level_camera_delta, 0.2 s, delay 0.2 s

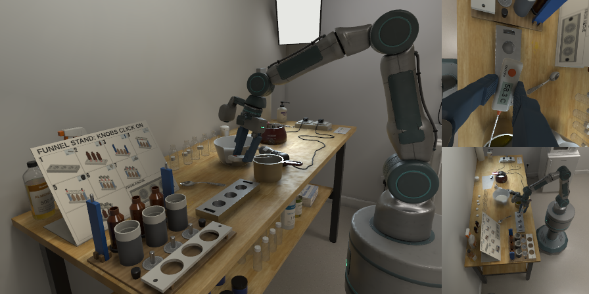R 47 320 951, -32 95 -1, -65 -21 73, 33. Base. Camera 484, -1 29 96, 100 4 0

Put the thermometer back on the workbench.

R517538407512483481490 B500500500
